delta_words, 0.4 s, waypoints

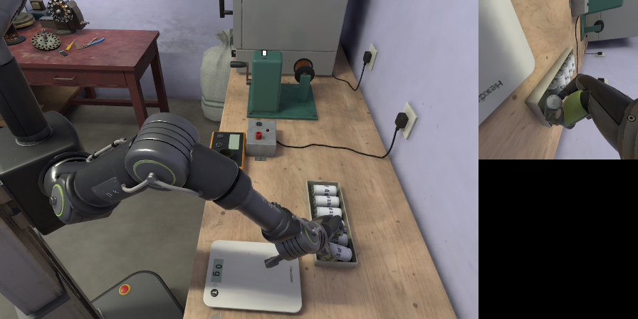R 223 672 423, 61 78 -13, 16 4 99, 21, tips 17 22 114, 19 67 113, 7 50 62, -12 47 56, -26 45 52. Camera 718, 0 67 74, 100 0 0

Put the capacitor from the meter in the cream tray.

R left 1 up 9 near 1 open 5t500496500i500504501m500500500r500500500l500499501
